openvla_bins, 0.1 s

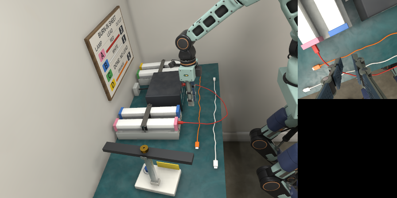R 194 3 1047, 18 82 54, 37 -57 73, 25. Base. Camera 1566, -21 -79 -58

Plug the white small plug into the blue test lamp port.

135 118 140 131 136 134 46 128 128 128
